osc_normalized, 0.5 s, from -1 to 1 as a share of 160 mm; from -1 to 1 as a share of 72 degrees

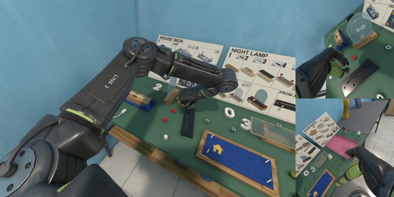R 323 -364 1106, 55 52 -65, 47 -84 -28, 96, tips 15 -12 123, 21 106 124, 4 106 125, -13 107 122, -28 104 102. L 537 184 876, 7 0 -100, 13 -99 0, 7, tips 15 -35 125, 24 -56 126, 6 -60 125, -9 -40 66, -21 -39 59. Base. Head 39 41. Camera 86 51 1306, 58 47 -66, 63 -78 0

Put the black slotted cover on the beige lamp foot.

[-0.002, 0.001, 0.001, 0.000, 0.000, 0.000, -1.00, 0.000, 0.000, 0.000, 0.000, 0.000, 0.000, 0.000, 0.000, 0.000, 0.000, 0.000, 0.000, 0.000, 0.000, 0.000, 0.004, -0.036, -0.071, -0.003, 0.011, 0.030, -0.10, 0.001, 0.182, 0.001, 0.004, -0.195, 0.000, 0.000, -0.153, 0.001, 0.000, 0.000, 0.000, 0.000, 0.000, 0.000, 0.000, 0.000, 0.000, 0.000, 0.000]
